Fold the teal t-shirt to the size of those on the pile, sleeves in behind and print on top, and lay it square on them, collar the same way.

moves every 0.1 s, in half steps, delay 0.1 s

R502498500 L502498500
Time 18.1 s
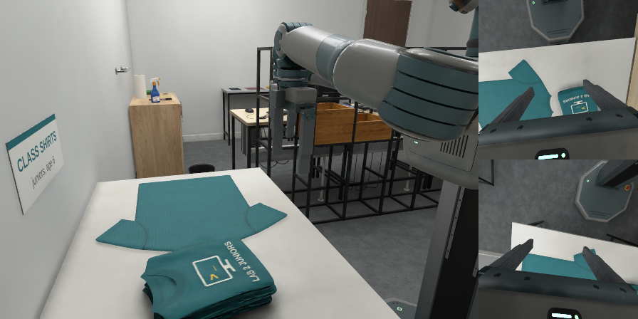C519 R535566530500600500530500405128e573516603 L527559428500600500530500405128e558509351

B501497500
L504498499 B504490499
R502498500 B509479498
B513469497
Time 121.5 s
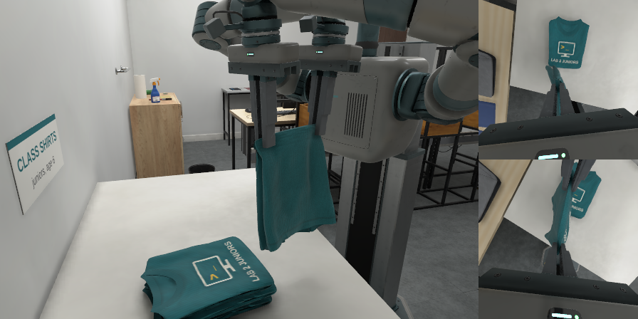C519 R538538416493600494436500577008e482481477 L510538393507600506437500577008e582488358

R486498500500494500500 L491498495500494500500
R476498500500492500500 L484496490500490500500
R469496499500488500500 L478496487500488500500
R461496498500486502500 L473496484500486502500
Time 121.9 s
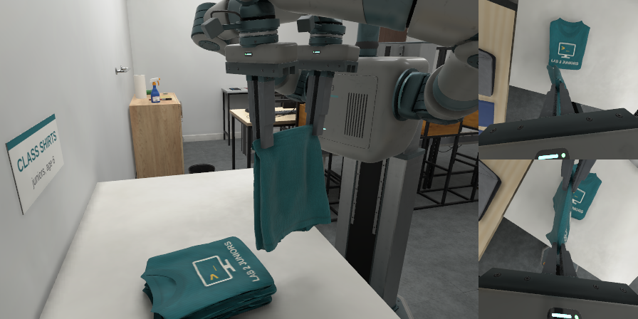C519 R535538415493600494434500575008e480482479 L508538392507600506434500575008e580488358

R455494497500482502500 L469496482500484502500
R449494496502480502500 L466496479500480502500
R445494494502478502500 L464494477500478502500
R438496493502476502500 L460494474501476504500
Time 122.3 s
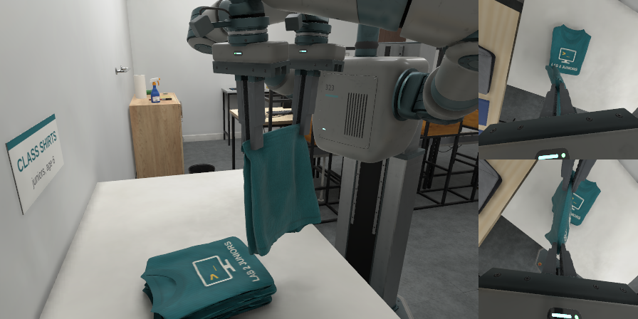C519 R527538414493600494426499567008e477484481 L502538388506600508426499567008e578489359

R434496492503476504500 L457494472501474504500
R428494493503474506500e484494525 L455494470501474506500
R426494491501472506500e488484526 L453494471501472506500
R421494488501470506500 L451494469503470506500
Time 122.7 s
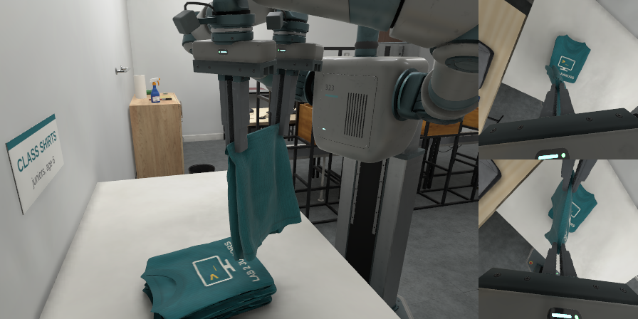C519 R515537412492600495416496555008e474484485 L494537382502600510417496555008e574489361

R417494486503470506500 L449494469503470508500
R413496485503470506500 L449496467503470508500
R411496485503468508500 L448498465501468508500
R410496483501468508500 L447498468501468508500
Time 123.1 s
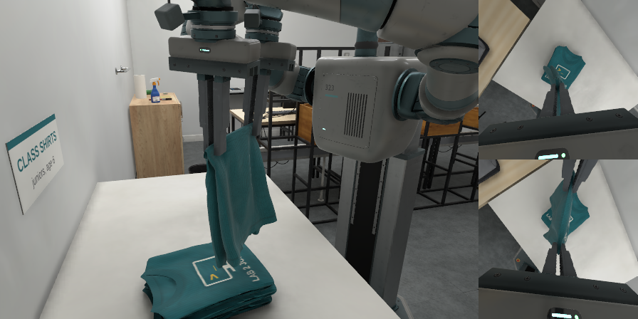C519 R499537408490599495408492538008e471486488 L485537376496599512408492538008e570490363

R410496483501468510500 L447498470501466508500
R408498482501468510500 L449498471501466510500
R408500480501466510500 L447498472500466510500
R408500478500466510500 L449498471500468510500
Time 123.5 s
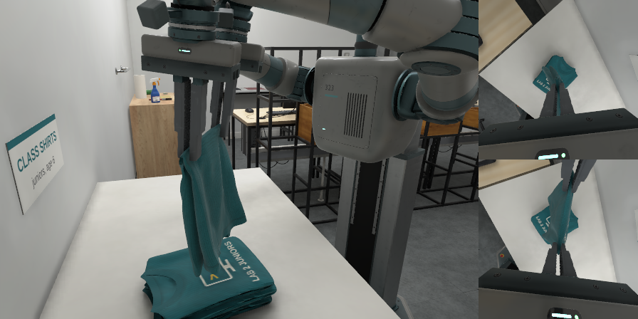C519 R483537404486599494403487519008e469488488 L476537370489599512403487518008e566490366

R410500477500468512500 L449498473500468512500
R410500477500468512500 L450500475500468512500
R412500477498468512500 L452500477500468512500
R416500476498470510500 L452500477500470510500
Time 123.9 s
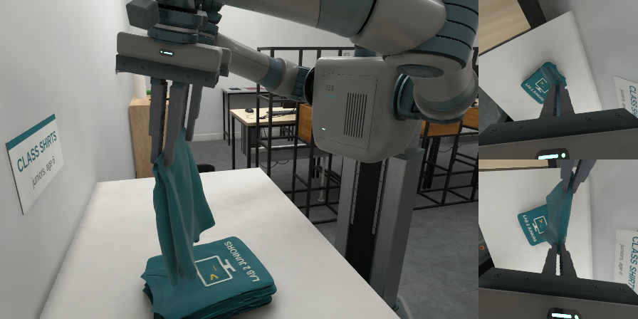C519 R466537400481598491402481499008e469490488 L466537364481598509402481499007e562491368

R418500478498472510500 L454502479498470510500
R422502477498472510500 L455502483498472510500
R426502477498472510500 L459502484498474510500
R432502478498474510500 L461500486498476510500
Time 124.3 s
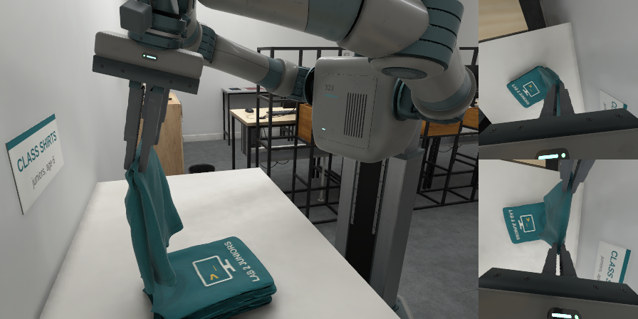C519 R451538395478597487405475482008e469492487 L458538360474596504405475482007e558492371

R436500479498476510500 L465500485497476509500
R442500480496480511500 L468502489497478509500
R449500483495482509500 L470502490497480507500
R453500485497484507500 L474500492497484507500
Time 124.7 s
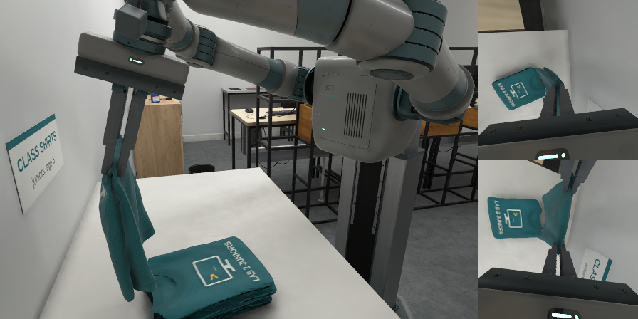C519 R440538390474595482410470469008e469493485 L451538357468595499410470469007e554493374

R460500488497484507500 L479498493497486507500
R468500491497488505500 L483498496497488507500
R479498493497490505500 L488500498499490504500
R487498496 L494498501
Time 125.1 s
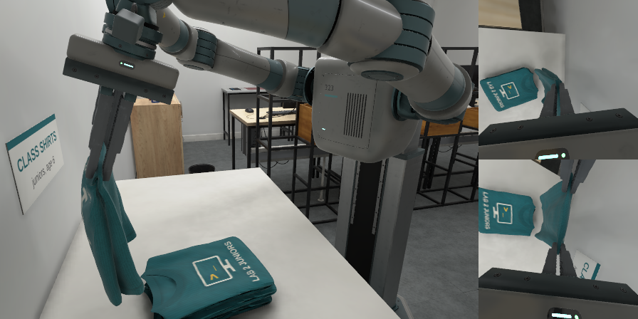C519 R433539388473594478414467461008e470495484 L447539355465594494414466462007e553493375

hold
R500498502
hold
L502498502
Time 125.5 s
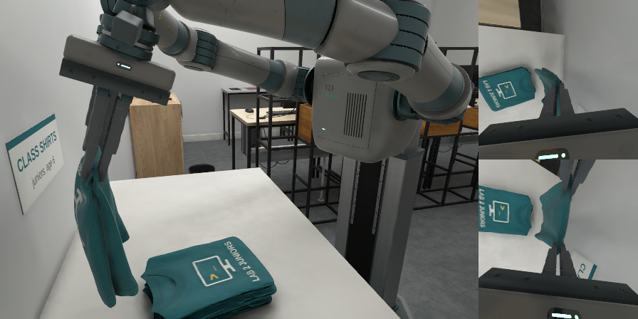C519 R431539387473594477415466460008e470495484 L446539355465594494415466461007e552493376

hold
hold
hold
hold
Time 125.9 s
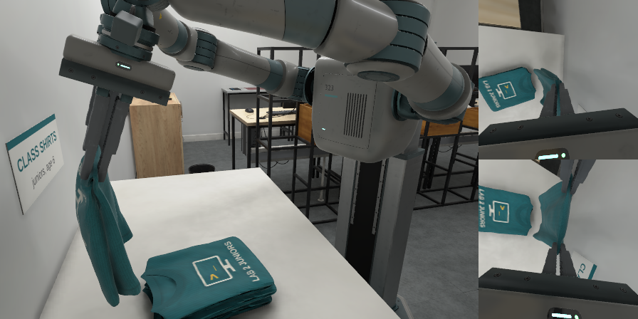C519 R431539387473594477415466460008e470495484 L446539355465594494415466461007e552493376

L505496503
R504496501 L507496503
hold
L504498501
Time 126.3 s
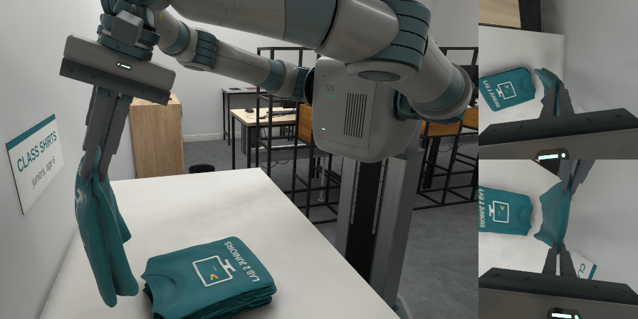C519 R432539387473593477415466460008e470495484 L446539355465594494415466461007e553493375

hold
hold
hold
hold
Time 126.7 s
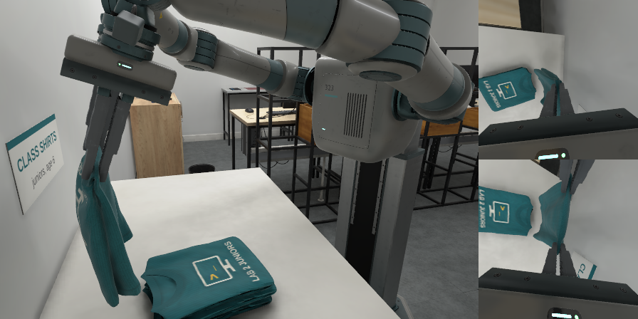C519 R432539387473593477415466460008e470495484 L447539355465594494415466461007e552493375

hold
hold
R503508504 L505508503
R505520505 L505520505
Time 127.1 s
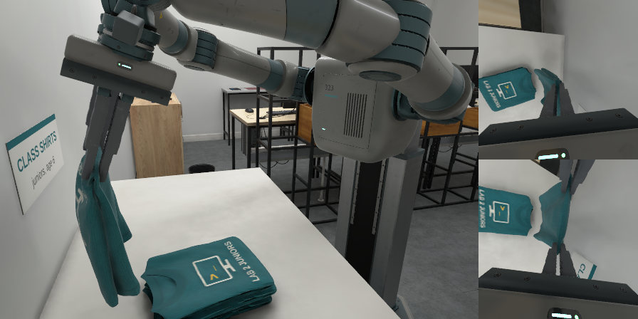C519 R432539387473593477415466460008e470495484 L447539355465594494415466461007e553493375

R507530507 L507530505
R509532507 L507532505
R509534507 L511534506
R511536508 L513534506
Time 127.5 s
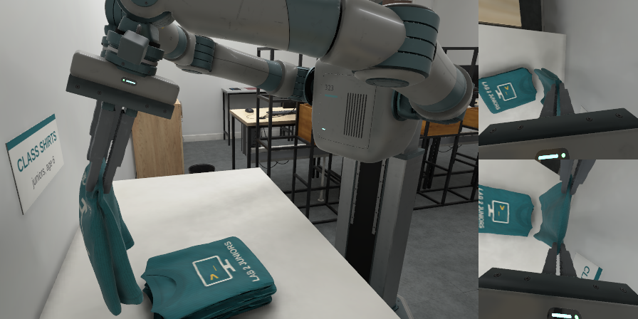C519 R433545388473593477415465460008e467498486 L448545355465594494415466461007e555496372

R515536508 L515536508
R518536509 L518536511
R522536513 L524536513
R526534514 L526532514e521508481
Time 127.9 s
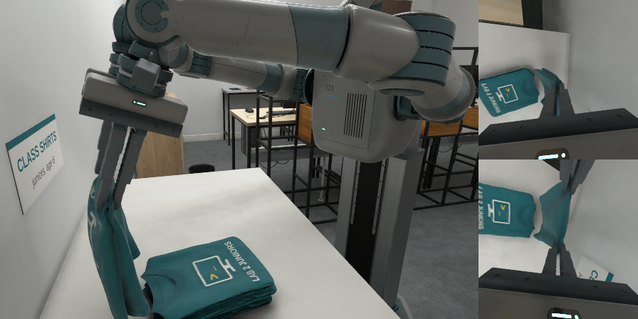C519 R436552389473593477415465460008e465501488 L450552357465593494415465461007e559499368

R533530517 L533530515e527508478
R537526519 L537526519
R542522522 L544522522
R544520522500500502500 L546518523500500502500
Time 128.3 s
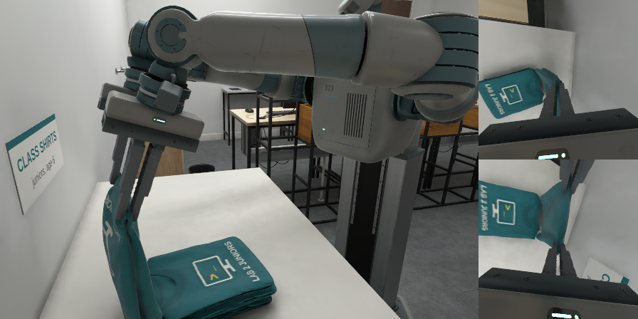C519 R442557392473593477415465460008e462504492 L456557360465593493415465461007e566499363

R546516523 L548514523
R548512525498500502500 L550512523498500502500
R550510525498498502500 L550510523499500504500
R551510527499500504500 L550510525
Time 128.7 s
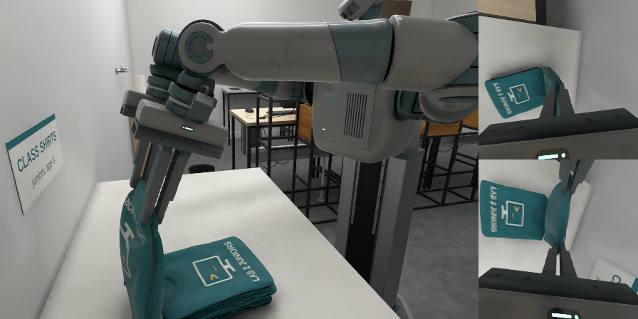C519 R450560395471593476416463461008e459504496 L465560363463593493416463461007e575499358

R550512525499500504500 L550510525501500504500
R550514525 L550514525
R548518525498500502500 L550518525499498504500
R548520525499500504500 L548522525
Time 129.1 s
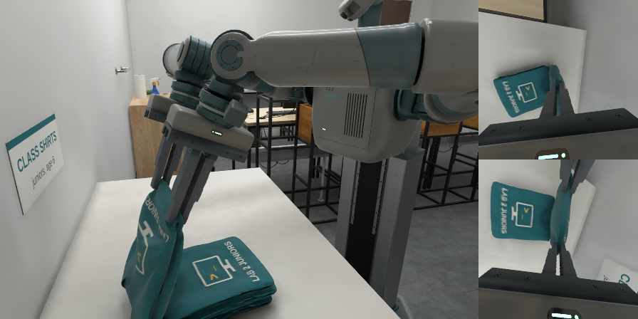C519 R459563400469592475417461461008e458504499 L474563367461592492417461461007e583499353

R546524525 L548524523499500504500
R548526523499498504500 L546524523499500504500
R546528521499498504500 L546526523499500504500e530506487
R541526520499500504500 L542526522498500502500e530508487
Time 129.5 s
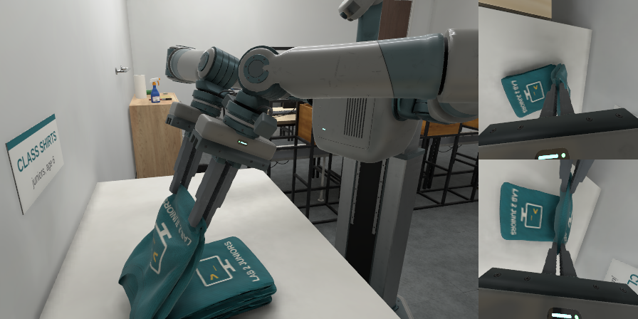C519 R467568403466590474418458461008e457506500 L482568371458590491418458461007e590501350

R529516516 L529516516498500502500e515506494
L515508508
hold
hold
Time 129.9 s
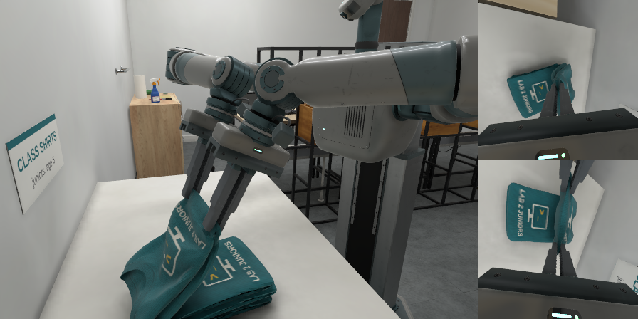C519 R471570405465590474418457462008e457507499 L485570373457590490418457462007e593502349

hold
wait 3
L498498502
hold
hold
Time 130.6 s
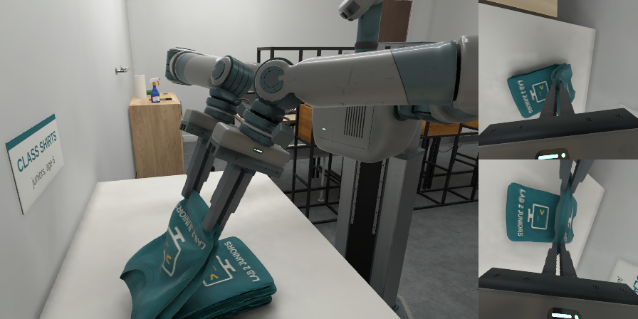C519 R471570405465590474418457462008e457507499 L485570373457590490418457462007e593502349

hold
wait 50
R514510510498500502500 L515508508498500502500
R529524516497500505500 L529522516499500504500
R539532520 L539530520499500504500
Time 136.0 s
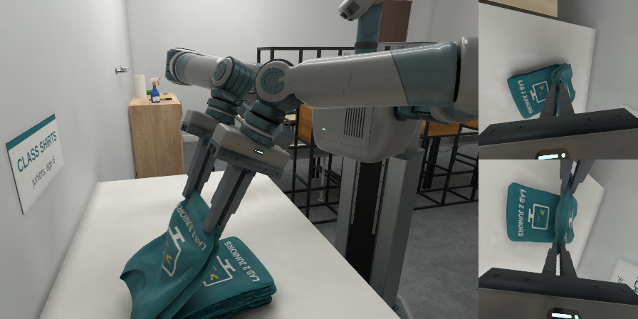C519 R472572406464589473419456462008e457507499 L487572374457589490419456462007e595503349

R539534520499500504500 L539532520499500504500
R537534519499500504500 L537532519499500504500
R535534519499500504500e504514487 L537534519499500504500
R535532517499498504500 L537534519
